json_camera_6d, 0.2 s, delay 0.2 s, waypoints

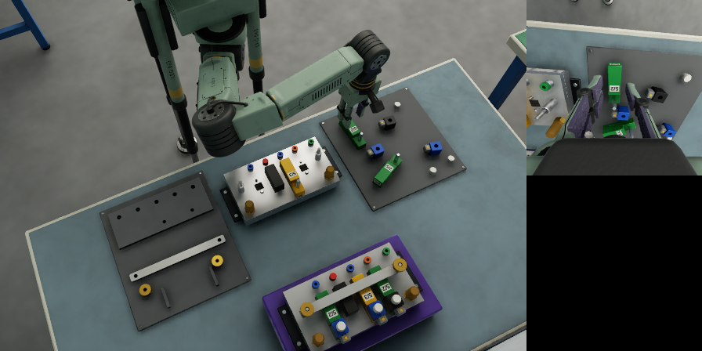R 233 -159 1267, 2 44 90, 88 -44 20, 38. Base. Camera 1149, -2 -44 -90
{"arm": {"position": [0.233, -0.159, 1.267], "rotation": [-0.481, -0.782, 0.396, 0.877, -0.440, 0.195], "gripper": 0.038}, "base": [0.000, 0.000, 0.000]}

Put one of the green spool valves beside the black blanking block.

{"arm": {"position": [0.233, -0.155, 1.272], "rotation": [-0.473, -0.786, 0.398, 0.881, -0.434, 0.191], "gripper": 0.038}, "base": [0.000, 0.000, 0.000]}
